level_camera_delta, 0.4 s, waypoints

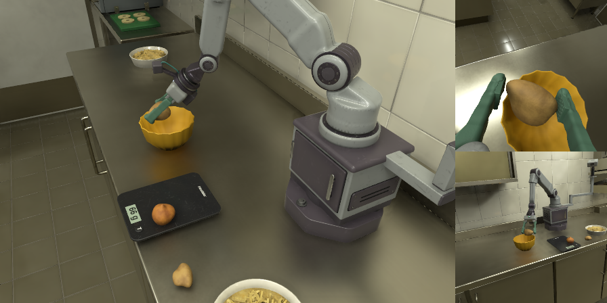R -198 502 896, -70 70 12, 18 1 98, 72. Camera 643, 0 58 81, 100 0 0

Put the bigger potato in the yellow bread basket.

R512514542496514478490
